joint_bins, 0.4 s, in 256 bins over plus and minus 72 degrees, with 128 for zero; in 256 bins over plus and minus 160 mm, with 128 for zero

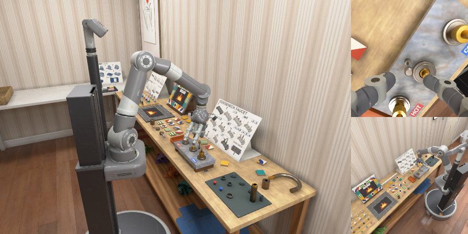R joints -46 19 -28 110 -9 67 128, 504 169 144, -5 -4 -100, -68 -73 6, 40, tips 0 -33 176, 30 121 160, 0 31 178, -30 122 159. Torso joints 622. Base. Camera 159 -1099 822, 14 91 -39, 99 -16 -1

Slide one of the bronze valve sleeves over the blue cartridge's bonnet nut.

120 118 136 132 119 130 111 67 128 128 128 128 128 128 128 128 128 128 129 127 128 128 128 128
